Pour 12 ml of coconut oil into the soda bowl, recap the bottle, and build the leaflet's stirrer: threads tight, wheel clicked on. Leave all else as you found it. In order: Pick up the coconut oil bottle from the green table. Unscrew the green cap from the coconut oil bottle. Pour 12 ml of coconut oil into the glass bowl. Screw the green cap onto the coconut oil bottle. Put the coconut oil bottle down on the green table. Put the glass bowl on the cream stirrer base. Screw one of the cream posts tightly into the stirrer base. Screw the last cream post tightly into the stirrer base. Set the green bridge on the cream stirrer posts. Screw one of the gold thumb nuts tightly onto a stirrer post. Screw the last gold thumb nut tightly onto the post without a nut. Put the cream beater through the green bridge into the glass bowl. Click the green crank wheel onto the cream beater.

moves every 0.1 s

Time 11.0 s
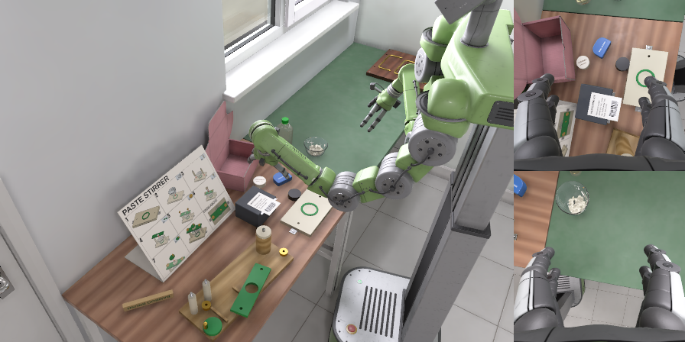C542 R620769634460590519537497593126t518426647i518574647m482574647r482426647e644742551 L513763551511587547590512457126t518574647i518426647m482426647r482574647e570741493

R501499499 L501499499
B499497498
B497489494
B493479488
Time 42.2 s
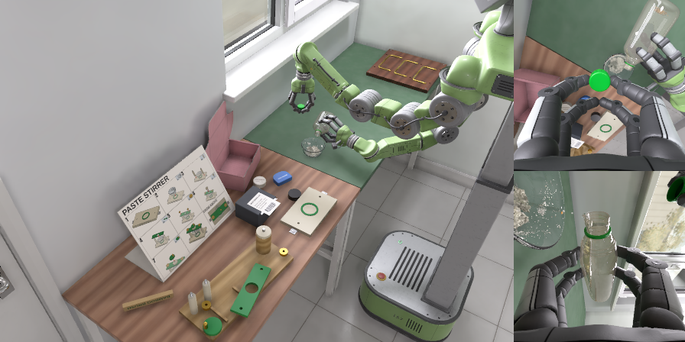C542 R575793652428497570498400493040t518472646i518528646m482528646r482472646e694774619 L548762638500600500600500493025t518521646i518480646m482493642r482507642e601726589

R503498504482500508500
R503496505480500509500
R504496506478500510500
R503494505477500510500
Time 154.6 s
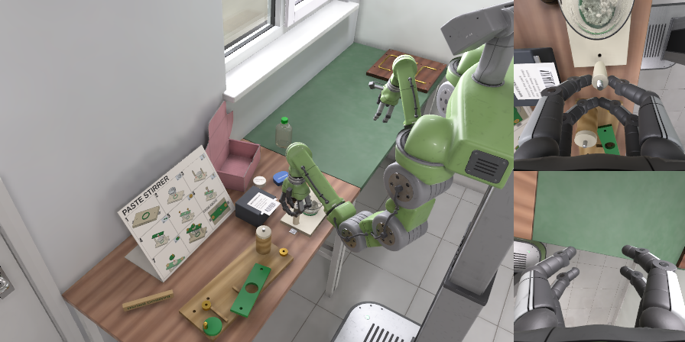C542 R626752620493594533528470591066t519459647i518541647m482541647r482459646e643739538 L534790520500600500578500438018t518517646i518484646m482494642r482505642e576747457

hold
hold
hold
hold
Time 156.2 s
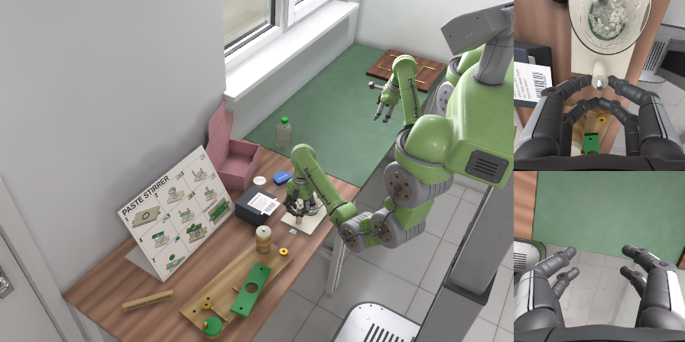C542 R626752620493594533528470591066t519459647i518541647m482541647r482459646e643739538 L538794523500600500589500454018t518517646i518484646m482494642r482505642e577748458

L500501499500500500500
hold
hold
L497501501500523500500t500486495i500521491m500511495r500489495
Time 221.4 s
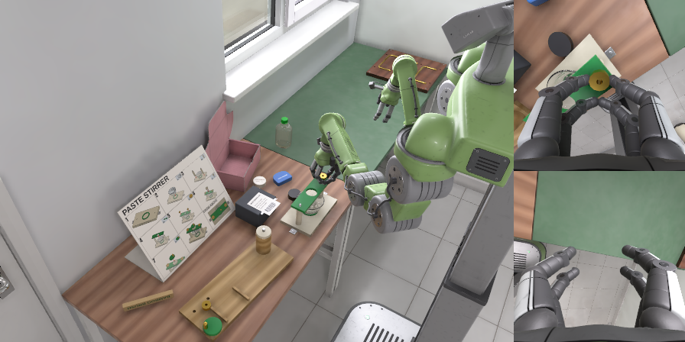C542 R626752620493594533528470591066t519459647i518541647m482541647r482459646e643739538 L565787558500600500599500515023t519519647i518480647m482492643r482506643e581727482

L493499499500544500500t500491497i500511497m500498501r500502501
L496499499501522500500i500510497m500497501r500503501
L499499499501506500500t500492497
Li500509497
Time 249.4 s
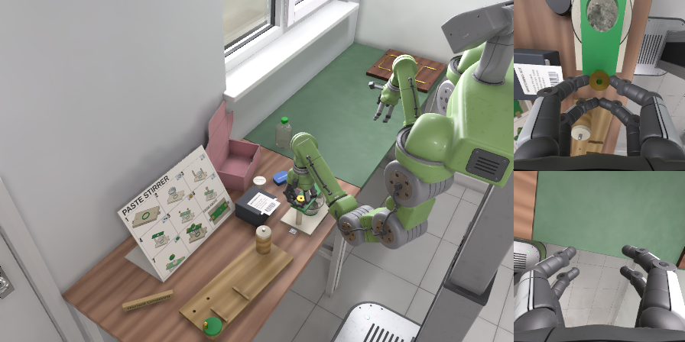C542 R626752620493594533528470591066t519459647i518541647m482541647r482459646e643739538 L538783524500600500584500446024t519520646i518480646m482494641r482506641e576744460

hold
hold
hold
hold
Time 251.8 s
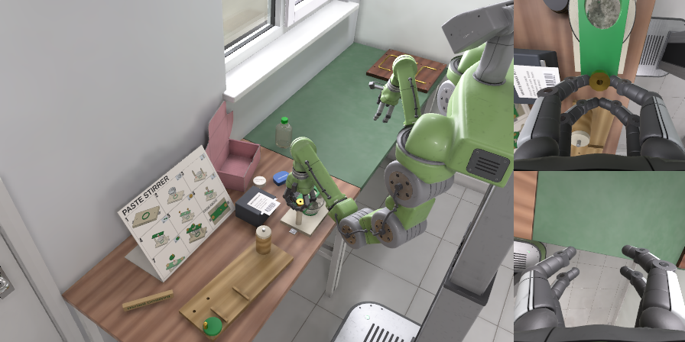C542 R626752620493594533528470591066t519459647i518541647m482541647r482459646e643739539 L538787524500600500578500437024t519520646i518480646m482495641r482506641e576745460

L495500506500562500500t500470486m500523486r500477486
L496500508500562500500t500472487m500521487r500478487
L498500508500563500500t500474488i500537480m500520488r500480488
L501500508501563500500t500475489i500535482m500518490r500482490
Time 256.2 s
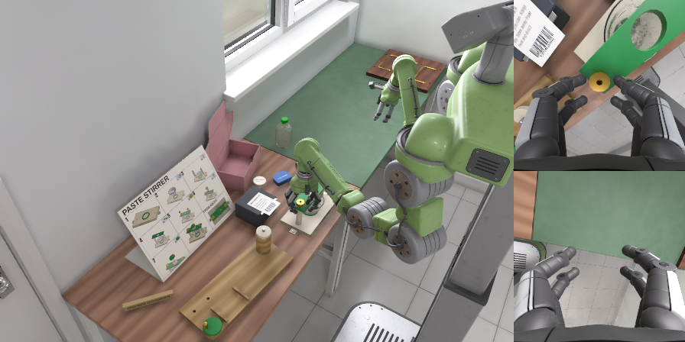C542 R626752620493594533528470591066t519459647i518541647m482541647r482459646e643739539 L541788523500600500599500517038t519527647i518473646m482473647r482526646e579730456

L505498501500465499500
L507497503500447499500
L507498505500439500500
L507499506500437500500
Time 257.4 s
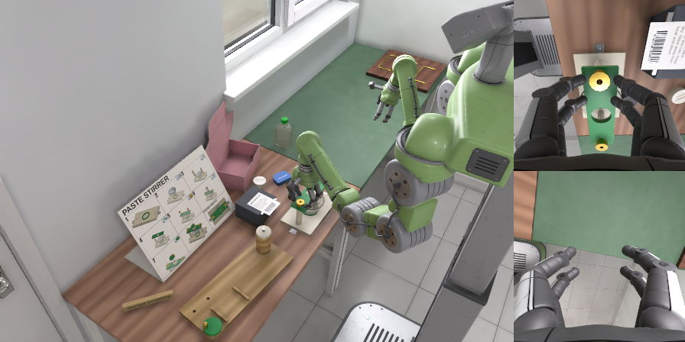C542 R626752620493594533528470591066t519459647i518541647m482541647r482459646e643739539 L543787531500600500421500561038t519527647i518473646m482473647r482527646e577738463

L491500501500437500500
L491500499500437500500
L491499497500437500500
L492499495500438500500
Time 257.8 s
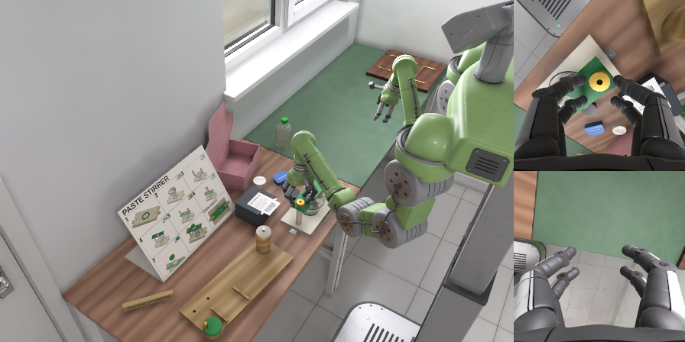C542 R626752620493594533528470591066t519459647i518541647m482541647r482459646e643739538 L539787531501600500406500466038t519527647i518473646m482473647r482527646e575740465

L493499493500437500500
L494499491500437501500
L496499490500437500500
L498500489500438500500
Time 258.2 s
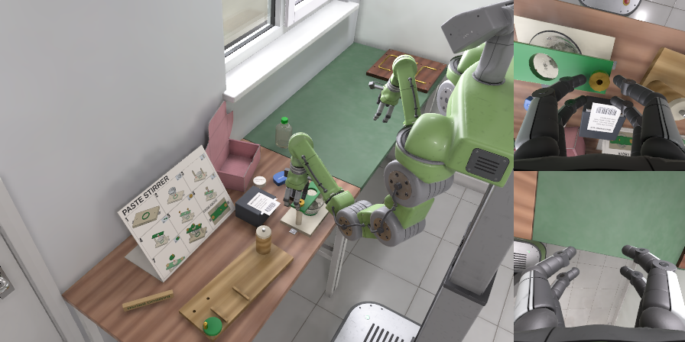C542 R626752620493594533528470591066t519459647i518541647m482541647r482459646e643739538 L536787528500600500468500405038t519527647i518473646m482473647r482527646e574742463

L500500490500437500500
L502499490500437500500
L504499490500437500500
L504500492500450500500
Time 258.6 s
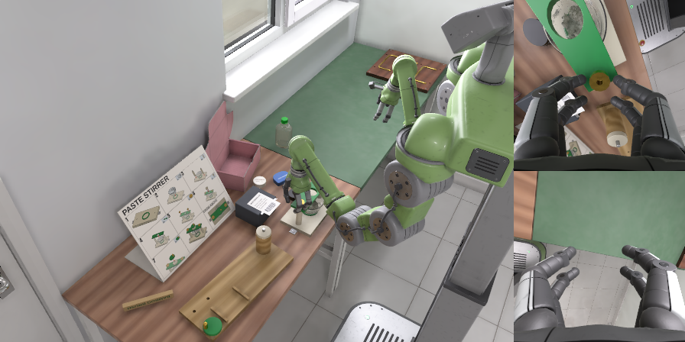C542 R626752620493594533528470591066t519459647i518541647m482541647r482459646e643739538 L537787525500600500554500416038t519527647i518473646m482473647r482527646e575745461

L503500495500474500500
L501499498
hold
hold
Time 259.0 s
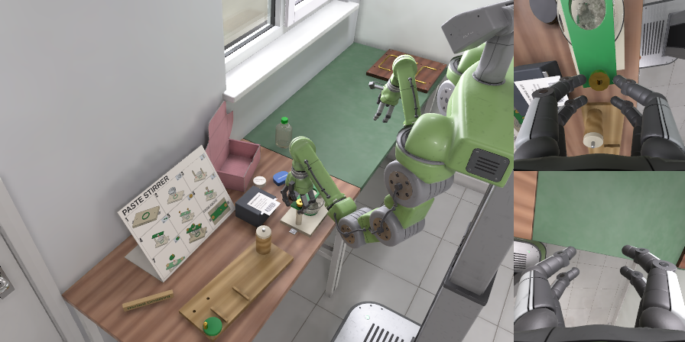C542 R626752620493594533528470591066t519459647i518541647m482541647r482459646e643739539 L537787524500600500571500430038t519527647i518473646m482473647r482527646e576746460

L503499497500477500500t500494500i500505500m500505500r500495500
L506499495500457500500t500489500i500511500m500510500r500490500
L505500496500465500500t500490497i500513496m500513496r500487496
L502500497500486500500t500498500i500501500m500501500r500499500
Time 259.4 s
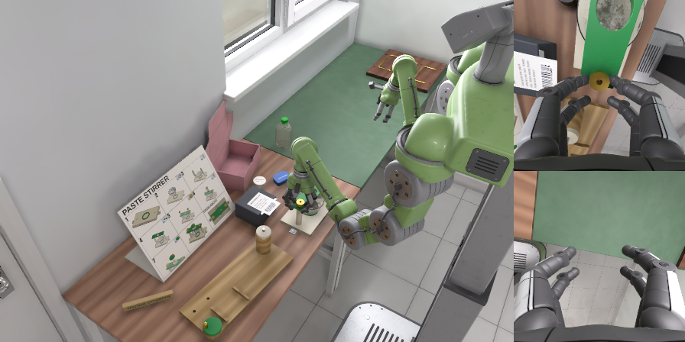C542 R626752620493594533528470591066t519459647i518541647m482541647r482459646e643739539 L539787523500600500592500460027t519521647i518478647m482479647r482521646e576747459

Lm500502501r500498501
L500499499500504500500t500486496i500518494m500514496r500486496
L497499501500524500500t500472487i500537481m500534482r500466482
L494500503500547500500t500464479i500547469m500543470r500458470
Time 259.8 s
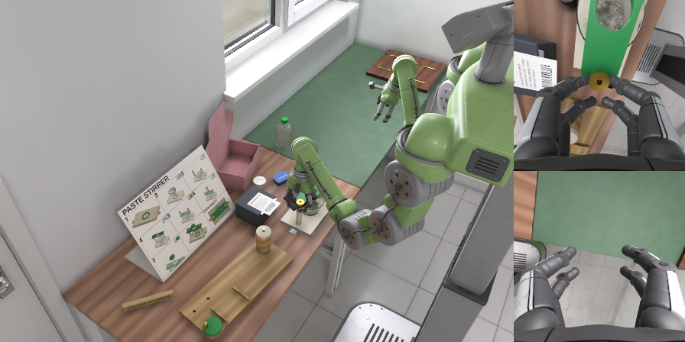C542 R626752620493594533528470591066t519459647i518541647m482541647r482459646e643739539 L539787523500600500589500454024t519519647i518479646m482494642r482506642e576747460

L493499505500560500500t500470484i500542476m500526483r500474483
L494499506500563500500t499474488i500536482m500520489r500480489
L495499507501563500500t499478490i500533484m500517491r500483491
L496499507501563500500t499479491i500530486m500516492r500485492
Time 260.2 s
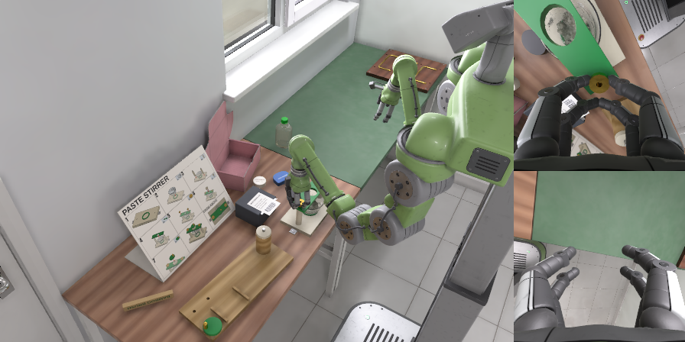C542 R627752621493594533528470591066t519459647i518541647m482541647r482459646e643739539 L537788526501600500522499402021t519518646i518481645m482495641r482505641e575744462

L498499508501563500500t499480491i500528487m500514493r500486493
L500499508500563500500t499481492i500527488m500513494r500488494
L502499508500563501500t499482492i500526489m500512494r500489494
L504499507501563501500t500483493i500525490m500511495r500490495
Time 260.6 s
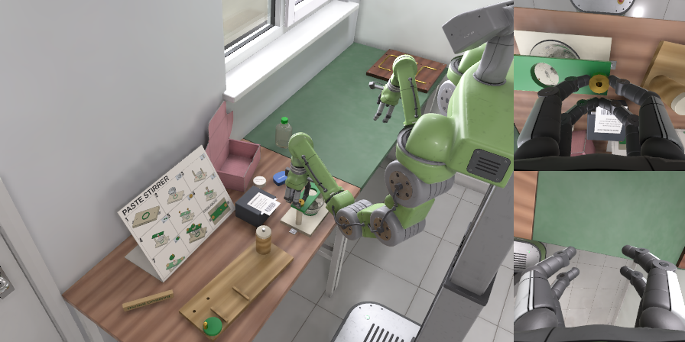C542 R626752620493594533528470591066t519459647i518541647m482541647r482459646e643739539 L537788529501600499438500421021t519518646i518481646m482494642r482505641e574741464

L506499506501563500500i500524490m500510495
L508499505501563500500t500483493r500491495
L509499503501563500500t499484493i500523490m500509495
L510499500501563500500
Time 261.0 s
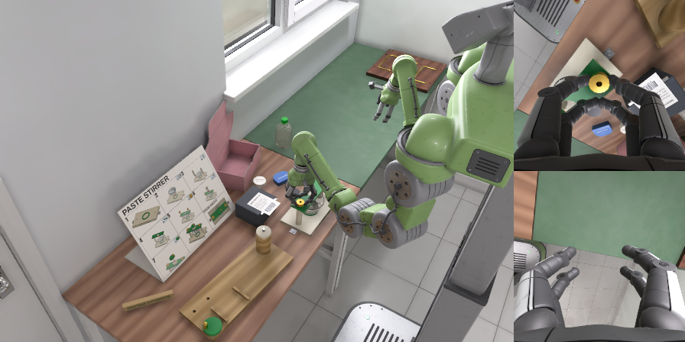C542 R626752620493594533528470591066t519459647i518541647m482541647r482459646e643739539 L540788531500600500400500499022t519518646i518481646m482494642r482506641e575740464

L510499498500563500500
L510499497500564500500
L509499495501564500500
L508499493501563499500t500483493i500525489m500510495r500490495
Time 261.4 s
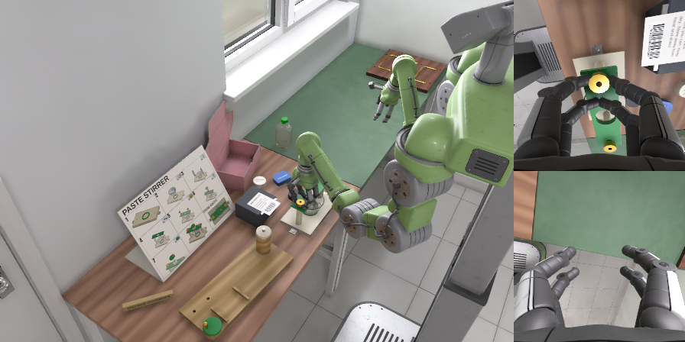C542 R626752620493594533528470591066t519459647i518541647m482541647r482459646e643739539 L543788530500600500437500577022t519518646i518481646m482494642r482506641e578738462

L507499491500563500500
L505499490500563500500
L503499489500563500500
L500499489500563499500
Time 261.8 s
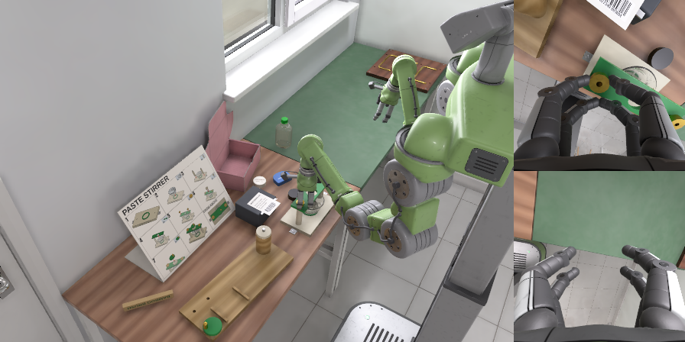C542 R626752621493594533528470591066t519459647i518541647m482541647r482459646e643739539 L544788526500600500521500598022t519518646i518481646m482494642r482505641e579736458

L498499489500563499500
L497499490500563500500
L495500491500563500500i500524490
L494500493500559500500
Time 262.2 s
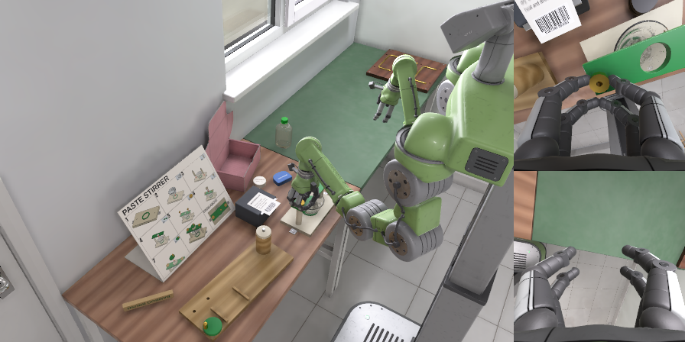C542 R626752621493594533528470591066t519459647i518541647m482541647r482459646e643739538 L543788524500600500584500555022t519518646i518481646m482494642r482505641e579733456

L496499494500538500500
L499499496500515500500
hold
Lt499484494i501523490m500509496r500491496
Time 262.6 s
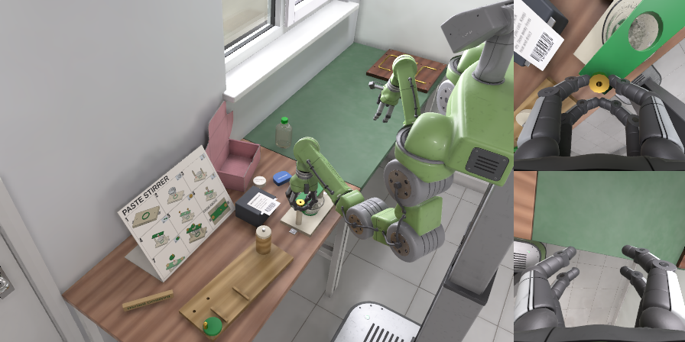C542 R626752621493594533528470591066t519459647i518541647m482541647r482459646e643739538 L541788523500600500599500513022t519518646i518481646m482494642r482505641e579732456

Lt499488495i501518493m500507497r500493497
Lt500496499i500506498m500502499r500498499
Lt500501500i500499500m500499500r500501500
Li500499500m500499500r500501500
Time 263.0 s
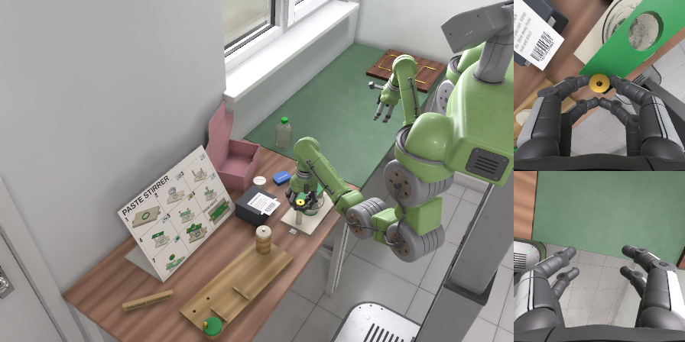C542 R626752620493594533528470591066t519459647i518541647m482541647r482459646e643739538 L541787523500600500599500513024t519520647i518480646m482493642r482507642e579732456

Lt500501500i500499500m500498500r500502500
L500500497t500502500i500498500m500498500r500502500
Lt500505500i500495500m500492501r500508501
Lt499507499i500492500m500486503r500514503
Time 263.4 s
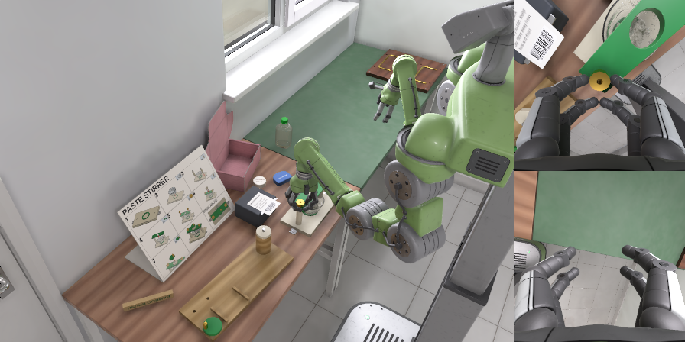C542 R626752620493594533528470591066t519459647i518541647m482541647r482459646e643739538 L541788523500600500599500513030t519523647i518477646m482490642r482509642e579732456

Li500495500m500485504r500515504
Lt499502500i500499500m500488503r500512503
Lm500493502r500507502
Lm500496501r500504501
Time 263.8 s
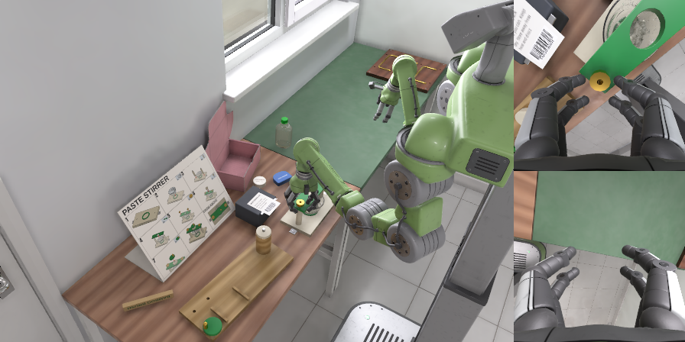C542 R626752620493594533528470591066t519459647i518541647m482541647r482459646e643739539 L541788523500600500599500514040t518528646i518472646m482476646r482524646e579732456

hold
hold
Lr500501500
hold
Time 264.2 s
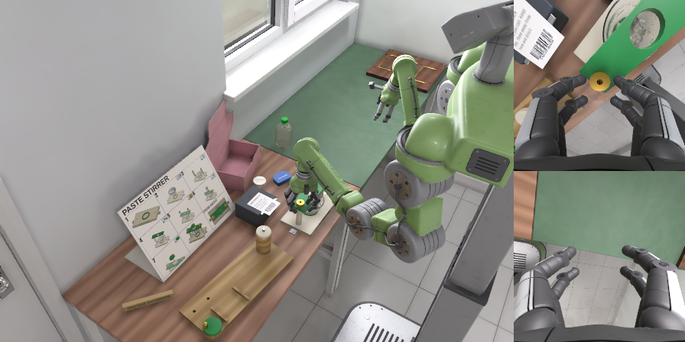C542 R626752620493594533528470591066t519459647i518541647m482541647r482459646e643739539 L541788523500600500599500514038t518527647i518473646m482474647r482526646e579732456

L501499499500497500500
L504499500500477500500
L507499501500455500500
L508500503500442500500
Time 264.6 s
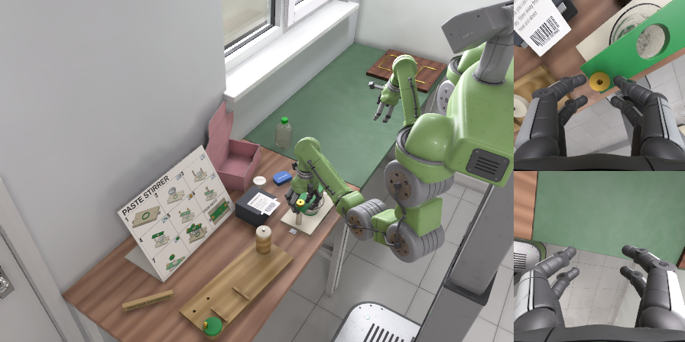C542 R626752620493594533528470591066t519459647i518541647m482541647r482459646e643739539 L542788523500600500590500543038t518527647i518473646m482474647r482527646e579733456

L507500505500438500500
L505500507500437500500
L504499508500437500500
L502499508500437500500
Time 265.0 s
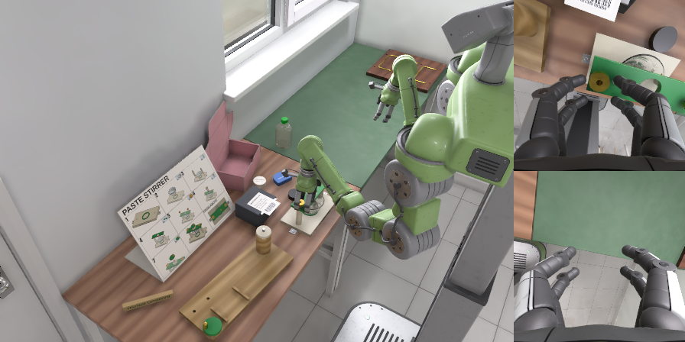C542 R626752620493594533528470591066t519459647i518541647m482541647r482459646e643739539 L545788526500600500524500597038t518527647i518473646m482474647r482527646e579736458

L500499508500437500500
L498499507500437500500
L497500507500437500500
L494500506500437501500
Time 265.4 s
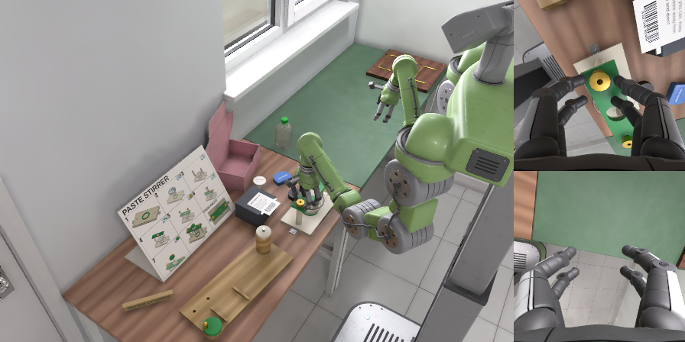C542 R626752620493594533528470591066t519459647i518541647m482541647r482459646e643739539 L544788529501600500448501586038t518527647i518473646m482474647r482527646e578738462

L492499504500437501500
L491499502500437500500
L491499500500437500500
L491499498500437500500
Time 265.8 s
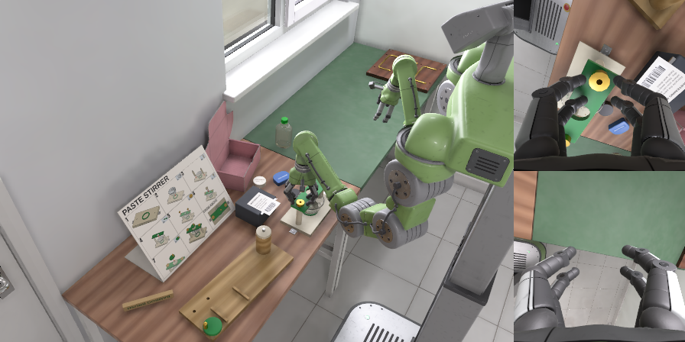C542 R626752620493594533528470591066t519459647i518541647m482541647r482459646e643739538 L540788531500600499400500502038t518527647i518473646m482474647r482527646e575740465

L491499496500437500500
L492500494500437500500
L493500493500437500500
L495499491500437501500
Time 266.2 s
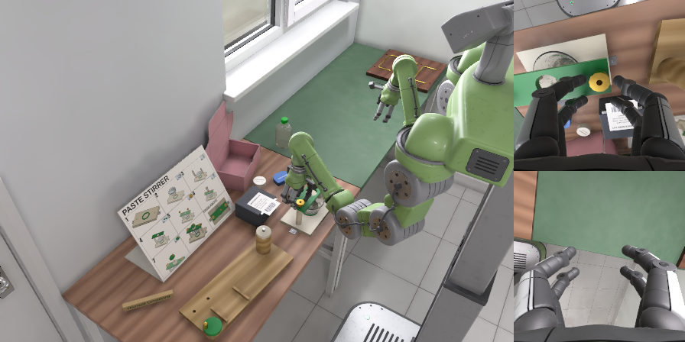C542 R626752620493594533528470591066t519459647i518541647m482541647r482459646e643739538 L537788530501600500436500423038t518527647i518473646m482474647r482527646e574742465

L497499490500437500500
L499500489500437500500
L500499489500437500500
L503499490500438500500
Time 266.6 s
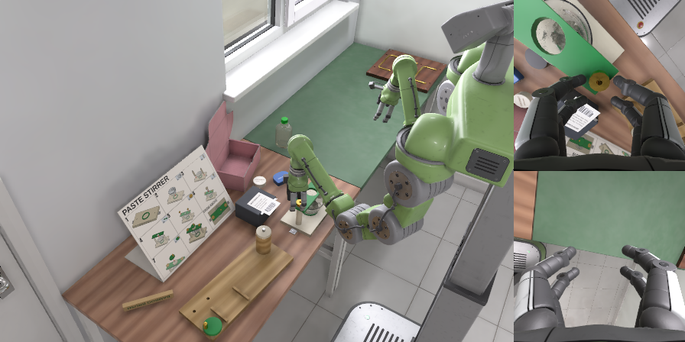C542 R626752620493594533528470591066t519459647i518541647m482541647r482459646e643739538 L536788527500600500509500400038t518527647i518473646m482474647r482527646e574745462

L504499491500442500500
L503500494500462500500
L501500497500484500500
hold
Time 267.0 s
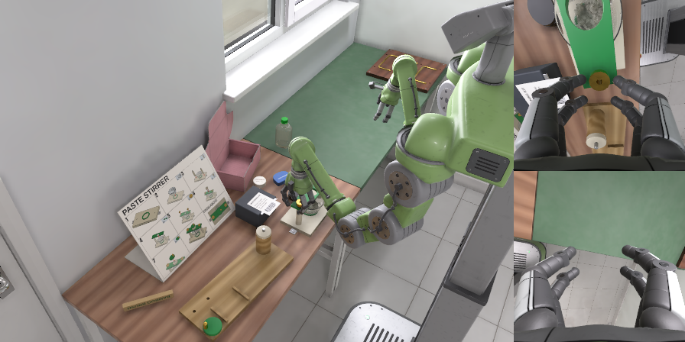C542 R626752620493594533528470591066t519459647i518541647m482541647r482459646e643739539 L537788524500600500569500428038t518527647i518473646m482474647r482527646e575746461

hold
L504499497500477500500t500497500i500502500m500503500r500498500
L506499495500457500500t500492500i500508500m500505500r500492500
L505499495500465500500t500490500i500510500r500490500
